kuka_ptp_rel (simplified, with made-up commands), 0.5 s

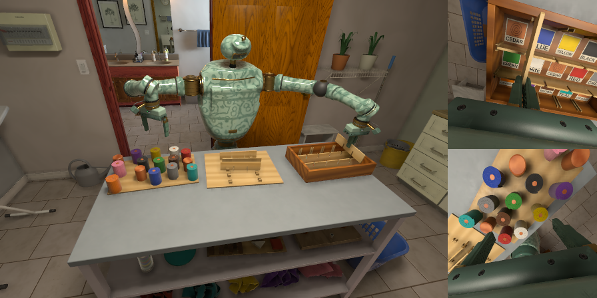R joints 98 89 -72 116 -131 133 -161, 371 -451 1032, -1 0 -100, -65 -76 1, 110. L joints 103 54 -98 52 130 -110 30, 562 518 941, -7 1 -100, -6 -100 -1, 4. Torso joints 279. Base. Camera 1301 -377 1492, -82 23 -53, 25 97 2

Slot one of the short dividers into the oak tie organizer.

L: PTP_REL {A1 -1.13, A2 -0.28, A3 0.39, A4 -0.35, A5 -1.33, A6 2.20, A7 -1.06}
L: GRIP(0.1)
